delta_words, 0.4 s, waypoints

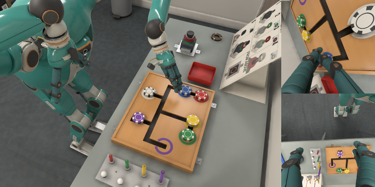R -203 520 460, 0 100 0, 38 0 92, 126, tips 0 -75 146, 12 74 147, -12 74 147. L 137 717 611, 35 82 -46, -49 58 65, 0, tips 0 -24 139, 12 -23 157, -12 -21 156. Camera 764, 0 79 62, 100 0 0

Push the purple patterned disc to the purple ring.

R down 1 tipaway 0 L left 77 up 1 near 54 tipaway 0t500492494i500508498m500506500
